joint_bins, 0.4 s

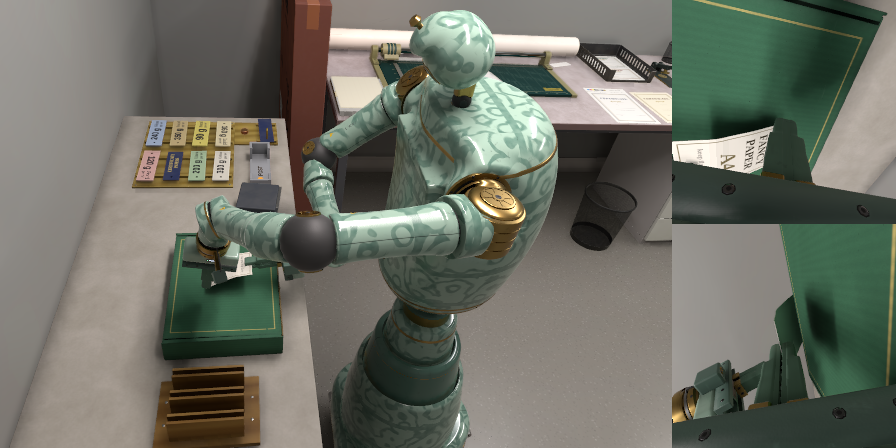R joints 54 14 -106 102 6 -118 54, 457 -8 937, 99 2 -17, -17 -1 -99, 0. L joints 99 15 -120 78 112 -60 -12, 551 58 945, 16 -14 -98, 99 0 17, 0. Torso joints 385. Base. Camera 436 915 1823, -14 -76 -63, -99 11 9

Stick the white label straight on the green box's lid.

128 127 130 119 140 148 122 0 121 101 128 102 148 105 135 0 128 128 128 128
